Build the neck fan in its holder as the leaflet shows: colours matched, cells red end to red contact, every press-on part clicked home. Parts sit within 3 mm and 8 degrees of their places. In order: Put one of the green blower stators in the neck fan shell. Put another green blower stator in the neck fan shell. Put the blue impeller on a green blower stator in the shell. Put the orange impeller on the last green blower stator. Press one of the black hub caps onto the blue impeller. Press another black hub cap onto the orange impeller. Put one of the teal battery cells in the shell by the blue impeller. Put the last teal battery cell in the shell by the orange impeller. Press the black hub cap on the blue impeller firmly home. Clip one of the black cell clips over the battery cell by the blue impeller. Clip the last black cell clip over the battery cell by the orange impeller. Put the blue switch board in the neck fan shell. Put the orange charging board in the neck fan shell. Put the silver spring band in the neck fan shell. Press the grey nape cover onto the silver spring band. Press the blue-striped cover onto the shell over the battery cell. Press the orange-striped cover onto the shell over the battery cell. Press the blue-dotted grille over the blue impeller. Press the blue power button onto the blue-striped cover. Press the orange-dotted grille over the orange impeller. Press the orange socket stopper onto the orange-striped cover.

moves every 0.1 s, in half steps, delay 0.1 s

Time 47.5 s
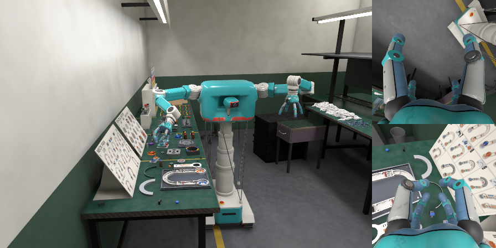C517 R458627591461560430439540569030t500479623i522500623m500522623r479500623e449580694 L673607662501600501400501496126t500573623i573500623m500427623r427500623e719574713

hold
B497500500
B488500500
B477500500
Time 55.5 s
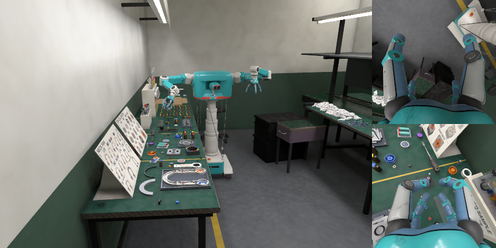C517 R450627807462560429438540567030t500479623i522500623m500522623r479500623e439580910 L664607882501600501400501494126t500573623i573500623m500427623r427500623e709574934

B442499502
B437500501
B435500500
B435500500
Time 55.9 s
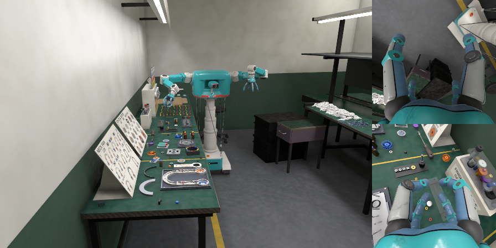C517 R449627837463560429438540567030t500479623i522500623m500522623r479500623e438580936 L662607912501600501400501494126t500573623i573500623m500427623r427500623e707574961

B439500500
B445500500
B453500500
B464500500
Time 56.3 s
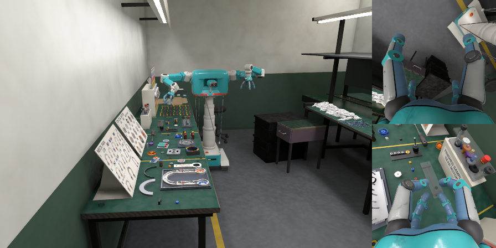C517 R448627857463560429438541567030t500479623i522500623m500522623r479500623e437580959 L661607933501600501400501494126t500573623i573500623m500427623r427500623e706574984

B475500500
B488500500
hold
hold
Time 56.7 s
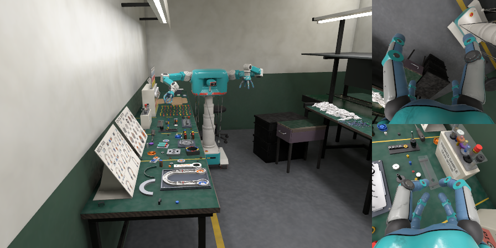C517 R448627863463560429438540567030t500479623i522500623m500522623r479500623e436580966 L661607939501600501400501494126t500573623i573500623m500427623r427500623e706574991

hold
hold
Rt500493500i506500500m500506500r493500500 B500500500
Rt500486500i515500500m500515500r485500500
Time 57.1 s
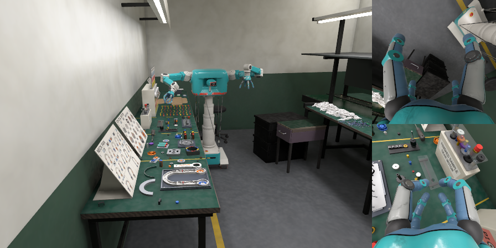C517 R448627863463560429438540567032t500477623i523500623m500523623r478500623e436580966 L661607939501600501400501494126t500573623i573500623m500427623r427500623e706574991

Rt500481500i521500500m500521500r479500500
Rt500478500i526500500m500526500r475500500
Rt500472500i528500500m500528500r471500500
Rt500471500i529500500m500529500r470500500
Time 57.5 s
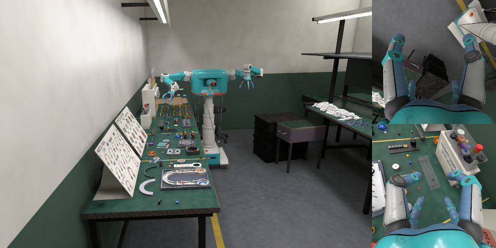C517 R448627863463560429438540567085t500451624i550500624m500550624r451500624e436580966 L661607939501600501400501494126t500573623i573500623m500427623r427500623e706574991

Rt500478500r479500500
hold
Rt500495499i506500499m500506499r494500499
Rt500497499r497500499
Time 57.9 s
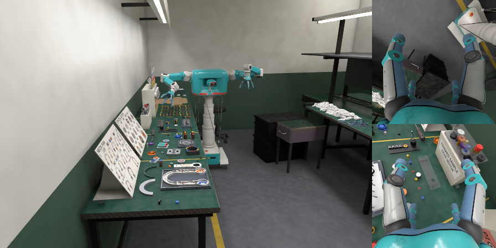C517 R448627863463560429438540567126t500429624i571500623m500570623r429500624e436580966 L661607939501600501400501494126t500573623i573500623m500427623r427500623e706574991

R503502510506500497500t500509500i492500500m500492500r508500500
R508514525515502489500t500512500i488500500m500488500r511500500
R512526541528504483500t500511500i489500500m500489500r511500500
R516540560542506476500t500508499i490500499m500490499r510500499
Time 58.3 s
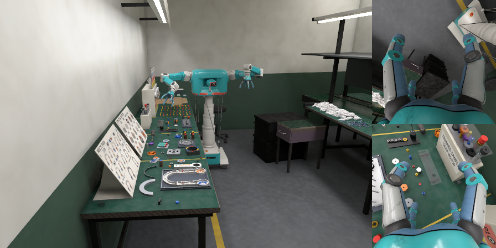C517 R449631868466570437442537573108t500439624i561500624m500561624r439500624e436579967 L661607939501600501400501494126t500573623i573500623m500427623r427500623e706574991

R519546570549508471500t500506499i489500499m500489499r510500499
R519548572551508469500t500505500i489500500m500489500r511500500
R517550572553508467500t500505500i488500500m500488500r512500500
R519550570553508467500t500507500i487500500m500487500r512500500
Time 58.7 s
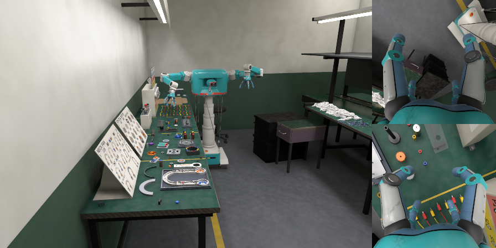C517 R454642884483594470453519586089t500446623i549500623m500549623r451500623e435580967 L661607939501600501400501494126t500573623i573500623m500427623r427500623e706574991

R518544562545508472500t500508500i488500500m500488500r512500500
R515534550536506477500t500508500i488500500m500488500r512500500
R509522533524504484500t500508500i488500500m500488500r512500500
R504510518513502491500t500509500i488500500m500488500r512500500
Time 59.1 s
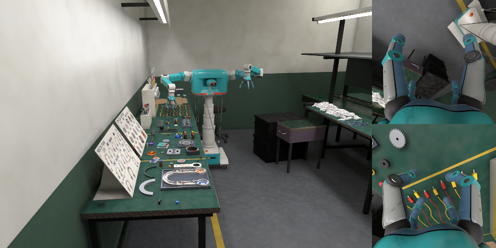C517 R457651896499600498459502591062t500457623i533500623m500533623r466500623e436583966 L661607939501600501400501494126t500573623i573500623m500427623r427500623e706574991

R501502508t500512500i488500500m500488500r512500500
R502498504502500500500t500512500i490500500m500490500r511500500
Rt500512500i495500500m500495500r506500500
Rt500513500i496500500m500496500r505500500
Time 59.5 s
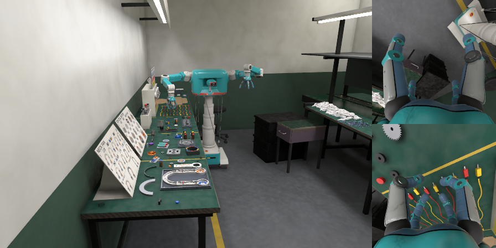C517 R458651896500600500459500591038t500472623i523500623m500523623r477500623e437584965 L661607939501600501400501494126t500573623i573500623m500427623r427500623e706574991

Rt500503499i494500498m500494498r506500498
Rt500501500i499500500m500499500r502500500
Rt500504498i496500498m500496498r505500498 B503500500
Rt500514495i486500493m500486493r515500493 B508500500
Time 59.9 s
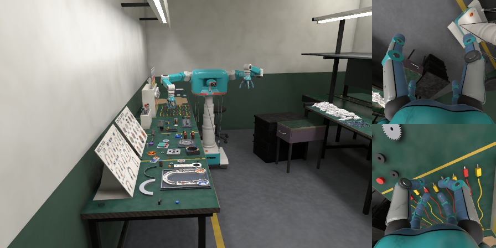C517 R458651896500600500459500591031t500475623i520500622m500519622r481500623e437584965 L661607939501600501400501494126t500573623i573500623m500427623r427500623e706574990

Rt500504501i501500501m500501501r499500501 B512500500
Rt500503499i494500498m500494498r505500498 B516500500
Rt500496503i508500504m500508504r491500504 B521500500
Rr494500502 B526500500
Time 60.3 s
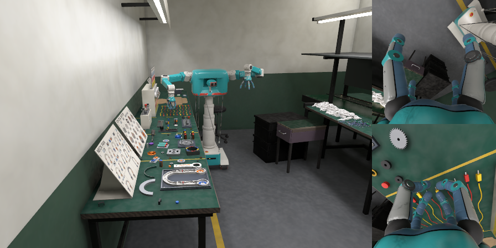C517 R458651889500600500459500591019t500482622i514500621m500514621r486500621e437584958 L661607932501600501400501494126t500573623i573500623m500427623r427500623e706574983

B530500500
Rt500499500 B535500500
B539500500
Rr499500500 B543500500
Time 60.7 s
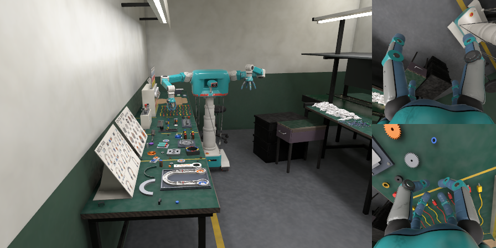C517 R459651872500600500459500591027t500480623i520500623m500520623r480500623e438584943 L662607915501600501400501494126t500573623i573500623m500427623r427500623e707574969

B547500500
B551500500
B554500500
B558500500
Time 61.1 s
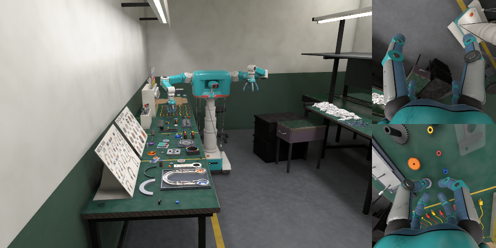C517 R460651853500600500459500591027t500480623i520500623m500520623r480500623e439584922 L663607895501600501400501494126t500573623i573500623m500427623r427500623e708574947

B561500501
B563500501
B565500501
B568500501
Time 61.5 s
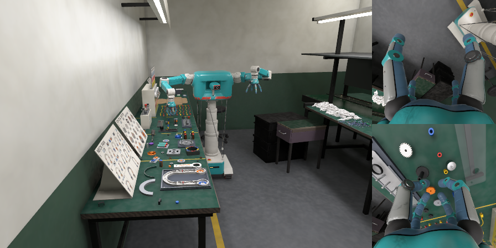C517 R462651826500600500459500591027t500480623i520500623m500520623r480500623e441584895 L665607868501600501400501494126t500573623i573500623m500427623r427500623e710574920

B570500501
B571500501
B573500501
B575500501
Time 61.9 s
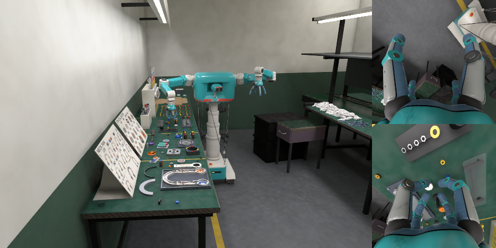C517 R464651791500600500459500591027t500480623i520500623m500520623r480500623e443584864 L667607834501600501400501494126t500573623i573500623m500427623r427500623e712574889

B575500501
B575500501
B575501501
B575501501
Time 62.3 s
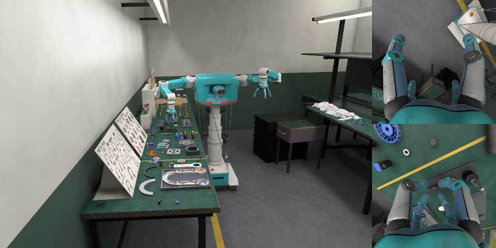C517 R467651757500600500459500591027t500480623i520500623m500520623r480500623e445584831 L670607801501600501400501493126t500573623i573500623m500427623r427500623e714574857

R500498502 B575500498
B576500497
B575500497
B574500498
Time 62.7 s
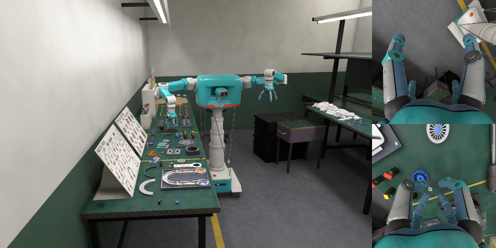C517 R468651729500600500459500591027t500480623i520500623m500520623r480500623e447584798 L671607773501600501400501494126t500573623i573500623m500427623r427500623e716574825

B571500498
B569500498
B568500498
B566500499
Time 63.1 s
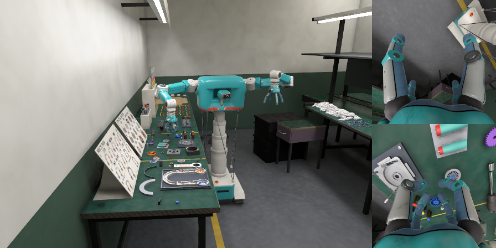C517 R470651699500600500459500591027t500480623i520500623m500520623r480500623e449584768 L673607743501600501400501494126t500573623i573500623m500427623r427500623e718574795

B563500499
B560500499
B557500500
B553500500
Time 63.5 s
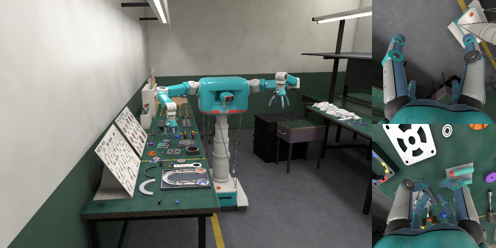C517 R471651673500600500459500591027t500480623i520500623m500520623r480500623e450584742 L675607716501600501400501494126t500573623i573500623m500427623r427500623e719574769

B550500500
B547500500
B543500500
B538500500
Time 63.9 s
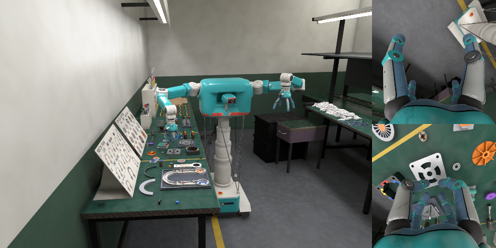C517 R473652653500600500459500591027t500480623i520500623m500520623r480500623e452584722 L676607696501600501400501494126t500573623i573500623m500427623r427500623e721574748

B534500500
B530500501
B526500501
B521500501
